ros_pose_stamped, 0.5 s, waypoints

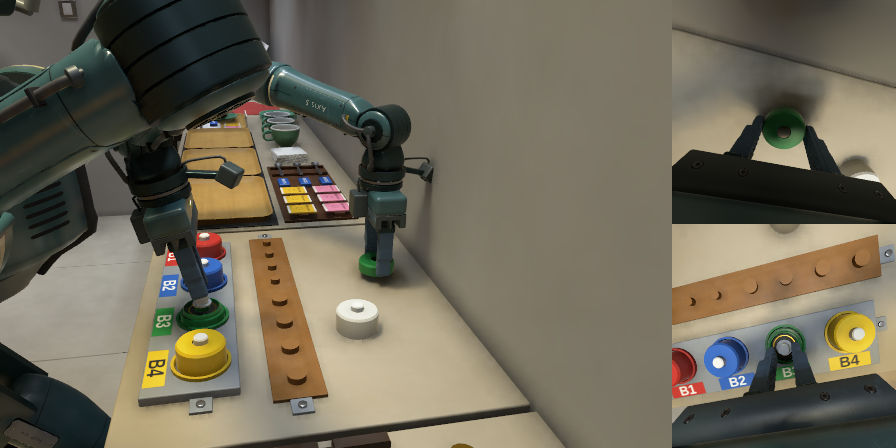R 286 -45 63, 23 0 -97, 0 -100 0, 21. L 557 55 29, 0 -1 -100, 0 -100 1, 55. Base. Camera 323 -681 391, 21 91 -37, 98 -21 2
right_pose: {position: {x: 0.2865, y: -0.0450, z: 0.0635}, orientation: {x: 0.993, y: 0.002, z: 0.118, w: 0.001}}
right_gripper: {position: 0.0215}
left_pose: {position: {x: 0.5566, y: 0.0555, z: 0.0289}, orientation: {x: 1.000, y: 0.000, z: -0.002, w: 0.003}}
left_gripper: {position: 0.0550}
base: {forward: 0.0000, left: 0.0000, turn_left: 0.000}

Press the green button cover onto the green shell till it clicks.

right_pose: {position: {x: 0.3040, y: -0.1081, z: 0.1147}, orientation: {x: 0.997, y: 0.002, z: 0.073, w: 0.001}}
right_gripper: {position: 0.0691}
left_pose: {position: {x: 0.4776, y: 0.0224, z: 0.0652}, orientation: {x: 1.000, y: 0.000, z: -0.003, w: 0.002}}
left_gripper: {position: 0.0440}
